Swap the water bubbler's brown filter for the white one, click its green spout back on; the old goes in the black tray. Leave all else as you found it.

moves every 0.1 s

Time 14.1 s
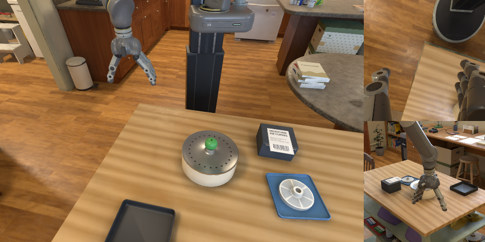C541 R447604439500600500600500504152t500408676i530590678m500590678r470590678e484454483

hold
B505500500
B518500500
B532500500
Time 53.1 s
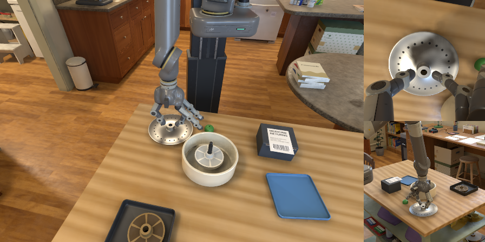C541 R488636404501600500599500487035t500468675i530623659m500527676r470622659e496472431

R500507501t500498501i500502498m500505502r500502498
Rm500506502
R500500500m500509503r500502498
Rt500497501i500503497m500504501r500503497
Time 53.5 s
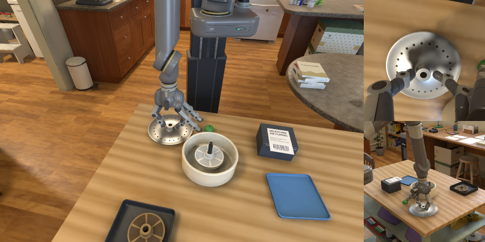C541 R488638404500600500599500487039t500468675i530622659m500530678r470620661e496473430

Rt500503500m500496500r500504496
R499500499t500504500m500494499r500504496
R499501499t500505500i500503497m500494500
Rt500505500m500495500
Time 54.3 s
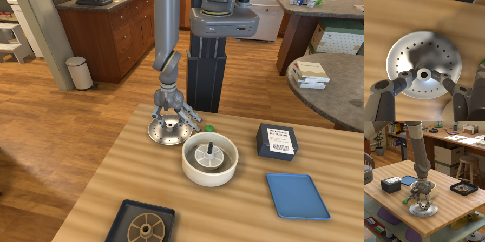C541 R488638404500600500599500487029t500472676i530621661m500525678r470620661e496474430

R500498500t500523491i500494505m500465484r500495504
R500490500t500521492i500492506m500468485r500494504
R500478500t500522492i500492506m500467485r500496503
R502463498500501501500i500494504r500498502e513471518
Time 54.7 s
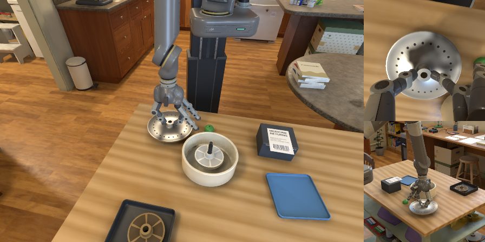C541 R488631404500600500599500486026t500473675i530612668m500523678r470608670e497470432

R505452494t500521492i500494504m500468486e519465523
R511449487500501500500e520466525
R517452480501502499500i500495503m500469486r500498501e522473520
R523461471501502499500i500496502r500496502
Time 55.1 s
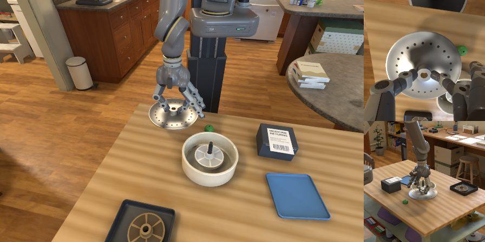C541 R493610397500600500599500484026t500473675i530606671m500523678r470608670e506455442

R529471464t500520493i500496502r500496502
R532482460500502500500i500496502r500495502
R533491458i500496502r500495503
R534497457500502500500i500496502m500469487r500494503
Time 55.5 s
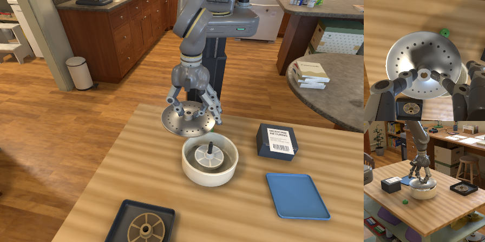C541 R507603379500600500598500482026t500473675i530601674m500523678r470601673e515454439

R535500457
R534502459500501500500i500497501
R531504463500502500500i500497501r500497501
R521506473
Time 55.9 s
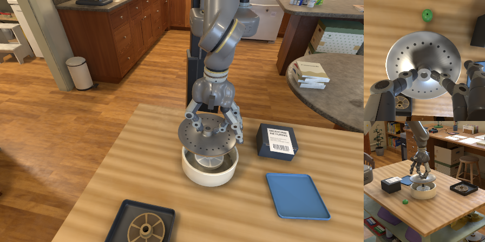C541 R521605362499600501598501479026t500474675i530597675m500523678r470596676e523462429

R512507484499501500500t500519493i500497501m500470487r500497501
R505504494
hold
hold
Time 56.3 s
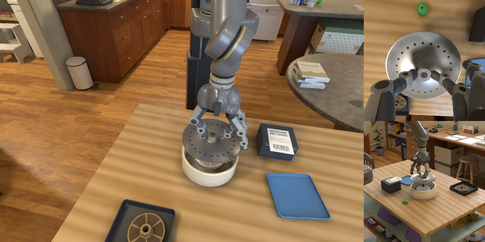C541 R523607359499600500598501478026t500473675i530594676m500523678r470594676e525465425

hold
R499506500
R500512500
R500516500500500499500
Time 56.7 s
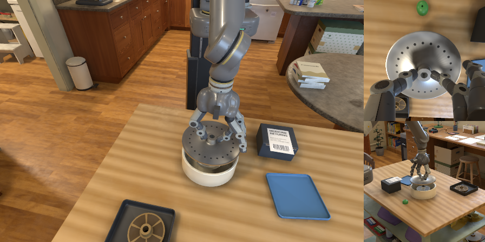C541 R523610359500600500598500478026t500473675i530594676m500523678r470594676e524466424

R500517499
R500518500
R500517500
R500514501
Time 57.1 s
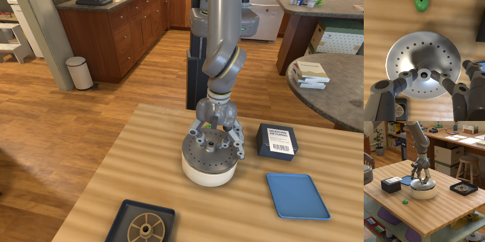C541 R523618359500600501598500478026t500473675i530594676m500523678r470594676e523471420

R500511501
R500506500
hold
R500499500
hold
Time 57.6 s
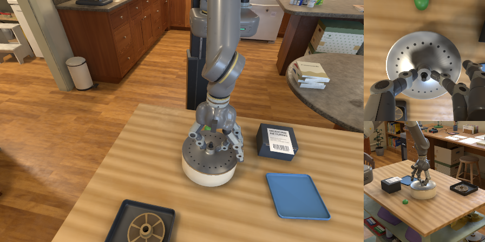C541 R523621359500600500598500478026t500473675i530594676m500523678r470594676e523473419

Rt500514495m500477491
R500500500t500505499m500492498
R500501500t500499500m500501500
Rt500498500m500502500
Rt500497500m500503500
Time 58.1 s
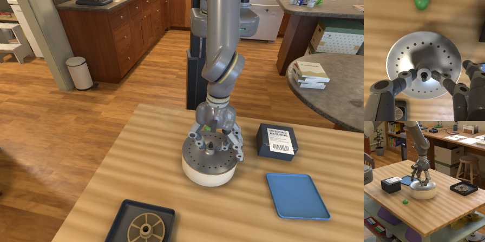C541 R523621359500600500598500478031t500471676i530594676m500526678r470594676e523473419

Rt500496500m500503500
R500499500t500487500i500514493m500513500r500514492
R500492500t500490500i500517491m500511500r500520489
R500485502i500517490r500520488
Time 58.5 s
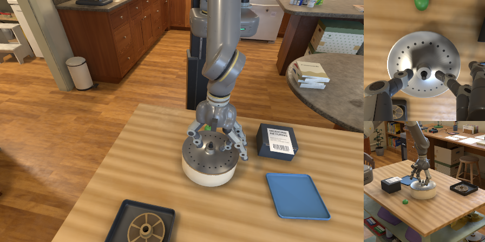C541 R523619359500600500598500478052t500461676i530608670m500537678r470610668e523473420

R501482512i500516489m500503500r500517488
R503484523i500514490r500511491
R505490535i500510492r500508494
R506498545
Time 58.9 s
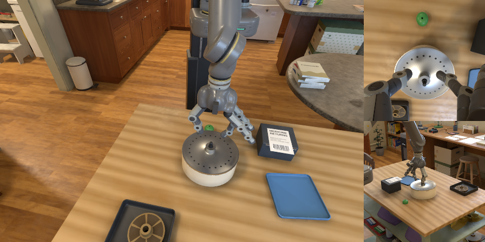C541 R525613371500600500598500478055t500460676i530623659m500538678r470624657e524464426

R506505549i500502498
R506509549i500503497
R506513547
R505517544i500504496
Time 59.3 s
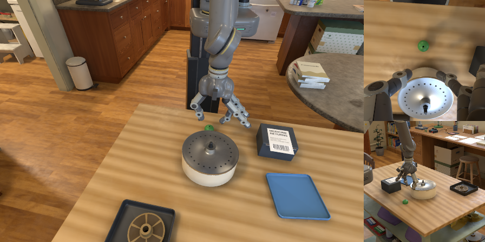C541 R528618392500600500598500478055t500460676i530622660m500538678r470625657e526458432

R504523538
R504527529
R502524517
R501517507
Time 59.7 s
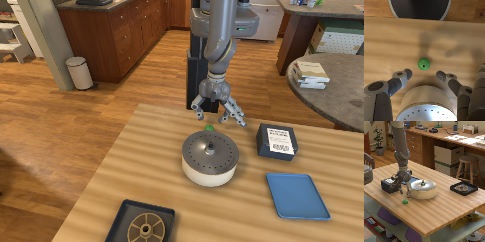C541 R529628403500600500598500478055t500460676i530622659m500538678r470624657e528463427

R500508502
hold
hold
R500507500t500504500i500503497m500496500
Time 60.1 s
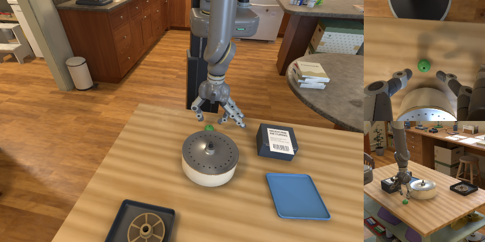C541 R529630403500600500598500478055t500460676i530622659m500538678r470624657e528464425

R500515500t500506499i500502498m500491498r500499501
R500521500t500503500i500503497m500497500r500500499
R500522499t500507499i500502498m500489498r500499501
R500517500t500500501i500505496m500502501r500502498
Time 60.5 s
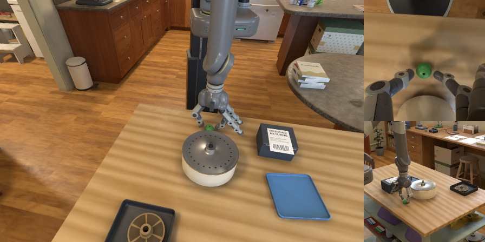C541 R529639403500600501598500478040t500465675i530621661m500529677r470622660e529471420

R500511500
Ri500504496r500503497
R500501501i500501499
Rt500499500
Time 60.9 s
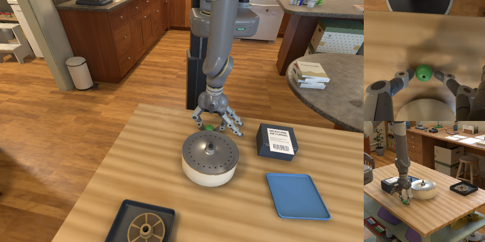C541 R529641403500600500598500478046t500464676i530625657m500534678r470622659e529474418

Rr500503497
Rt500505500m500496500r500502498
R500500499t500508500m500493500
R499501499t500507498i500497502m500490497r500501499
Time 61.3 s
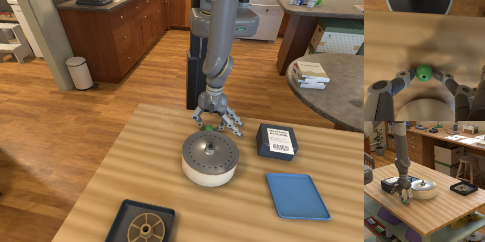C541 R529641403500600500598500478037t500468676i530625657m500529678r470621660e529474418

Rt500503500i500499500m500497500r500503497
Rt500505499m500493499r500503497
Rt500515496i500497503m500479494r500500499
Rt500524491i500496504m500465485r500497503
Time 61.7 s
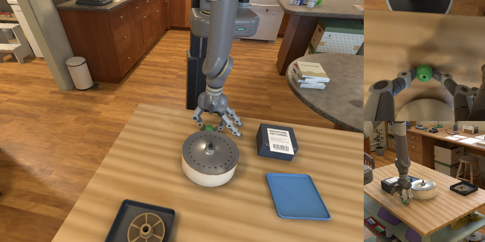C541 R529641403500600500598500478034t500470676i530623658m500527678r470620662e529474418

Rt500526490i500492506m500463483r500494505
R500498500t500526490i500492506m500462483r500494505
R500490500i500492506r500493505
R500480499i500492505
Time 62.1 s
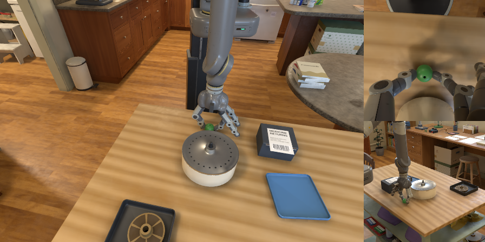C541 R529638403500600500598500478032t500472675i530613666m500527678r470611668e529473419

R499466495i500492505r500496503
R499456488i500492505r500495503
R498455478i500492505r500497502e499470528
R496459468i500492504e499478521
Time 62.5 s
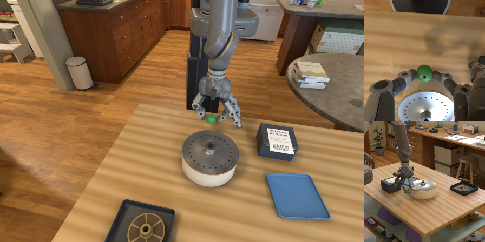C541 R528620396500600500598500478032t500472675i530603672m500527678r470607671e528460430

R496467459i500491504r500498501e495489512
R494473454e494498503
R493479451e495505495
R494484449i500498501r500498501e496510489
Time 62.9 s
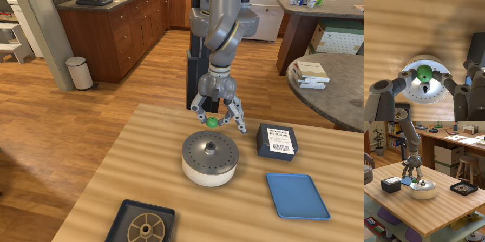C541 R525609375500600500598500478032t500472675i530595675m500527678r470604672e526458432

R495492451e497516485
R495498457r500497501e498518484
R497505471499500501500e498516486
R498510486r500497501e499512490
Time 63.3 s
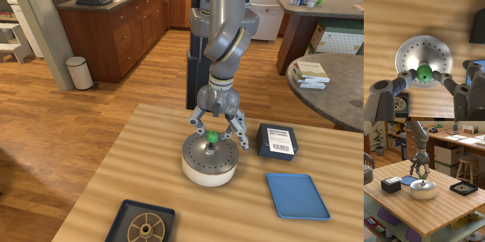C541 R523609360500600501598500478032t500472675i530595676m500527678r470601674e524465425

R499508495r500496502e500506495
Rr500495502
hold
hold
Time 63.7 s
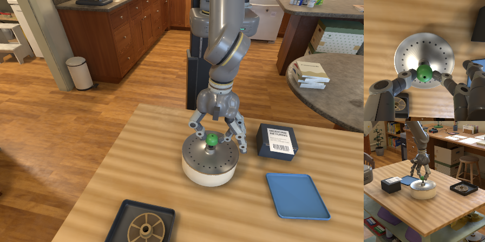C541 R523610359500600500598500478032t500472675i530594676m500527678r470595676e524467424

R500501501
R500503501
R500504500
R500505500
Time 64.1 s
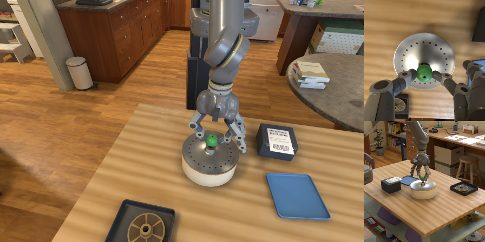C541 R523612359500600500598500478032t500472675i530594676m500527678r470595676e524467423

R500505500
R500505500
R500505500
R500505500
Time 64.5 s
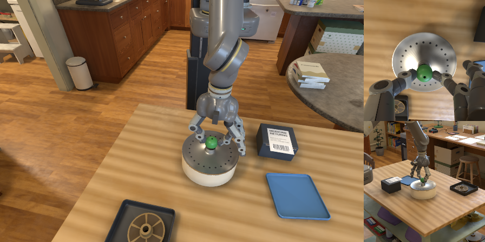C541 R523614359500600500598500478032t500472675i530594676m500527678r470595676e524469422

R500505500
R500505500
R500505500
R500507501
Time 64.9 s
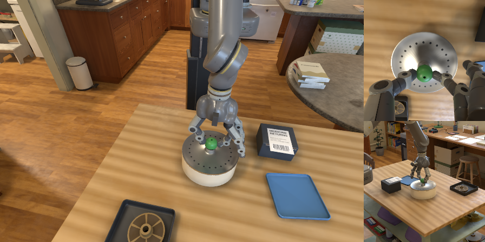C541 R523615359500600500598500478032t500472675i530594676m500527677r470595676e524470422

R500509500
R500511500
R500512500
R500501499
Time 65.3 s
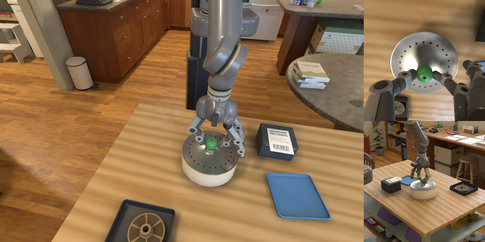C541 R523616359500600499598500478031t500472675i530594676m500527677r470595676e524470421

R500500500
hold
hold
hold
hold
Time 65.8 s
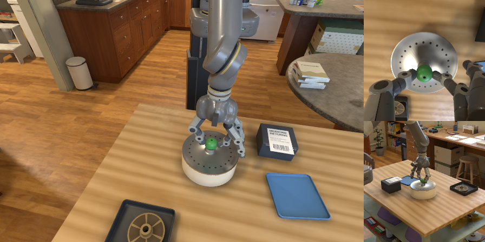C541 R523616359500600500598500478032t500471675i530594676m500527677r470595676e524470421

R500500500500500500500
R500498500
R500498500
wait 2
R500499500t500513496m500480493
Rt500501500m500499500
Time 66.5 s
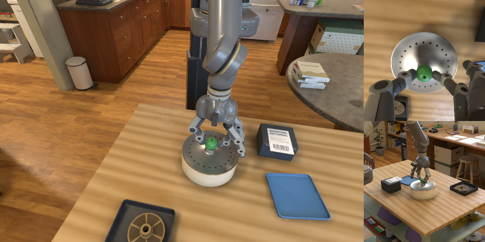C541 R523615359500600500598500478032t500471675i530594676m500527677r470595676e524470422

Rt500499500m500501500
Rt500498500m500502500
Rt500497500m500503500
R500499500t500492500i500509496m500507500r500508496
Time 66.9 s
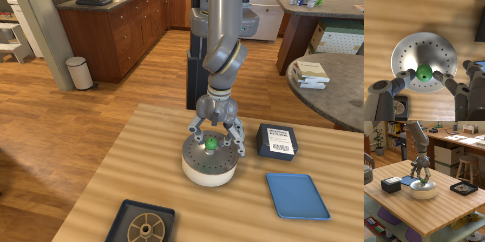C541 R523615359500600500598500478039t500468676i530595676m500530678r470595676e524469422

R500491500t500483500i500516492m500516500r500517491
R500480502t500478500i500517491m500521500r500517490
R501467511t500483500i500516489r500516489
R502460520i500514489r500514490
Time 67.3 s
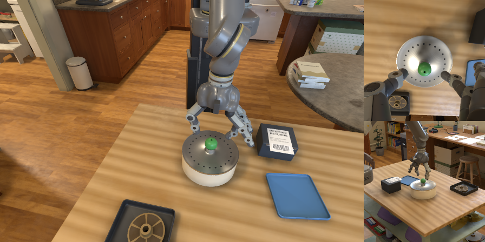C541 R523607361500600499598500478076t500449676i530613666m500549678r470613666e524463427

R503458527501500499500i500511491r500510492
R503461530r500506495
R501471524i500504497
R501482515
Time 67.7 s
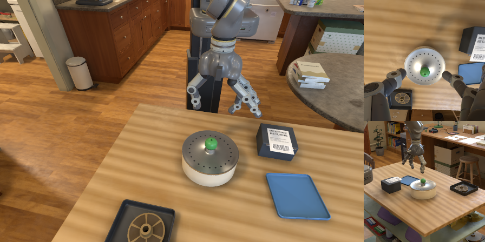C541 R525590372501600499598499478083t500445676i530624657m500552678r470623658e525450441

R501492506r500501499
R500498502
hold
hold
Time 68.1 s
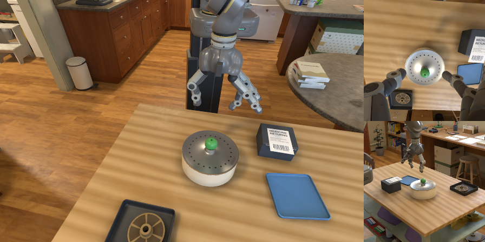C541 R525588374501600500598499478083t500445676i530625657m500552678r470624657e526448443

hold
hold
hold
hold
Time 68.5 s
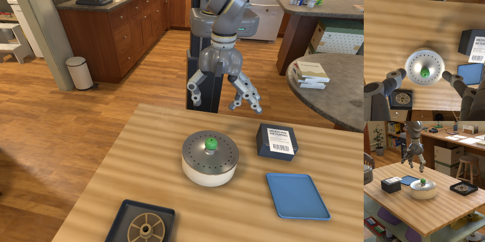C541 R525588374501600500598499478083t500445676i530625657m500552678r470624657e526449443

hold
hold
hold
hold
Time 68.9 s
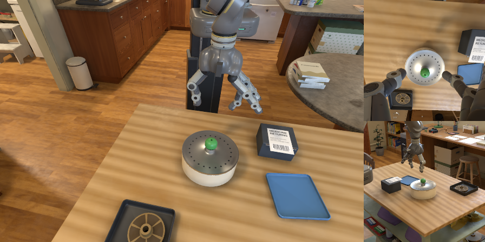C541 R525588374501600500598499478083t500445676i530625657m500552678r470624657e526449443

done
